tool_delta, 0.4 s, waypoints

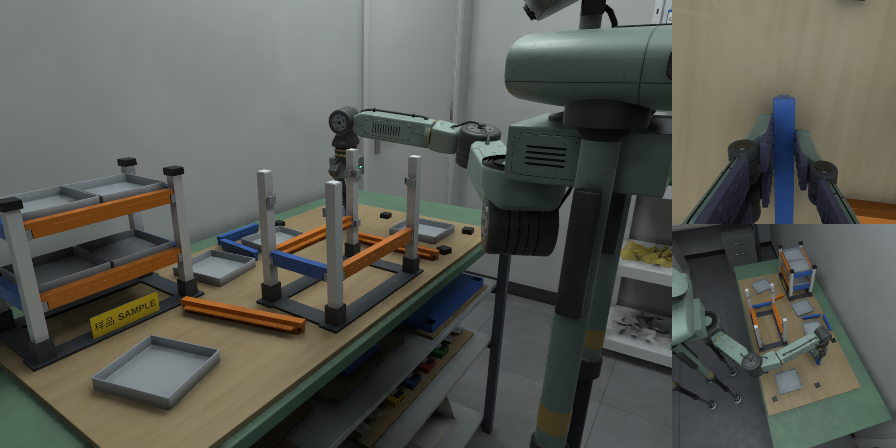R 31 387 1337, 4 100 7, 87 0 -49, 15. Base. Camera 461, 0 31 95, 100 1 0

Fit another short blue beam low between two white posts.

R488553440504500447493 B500500500
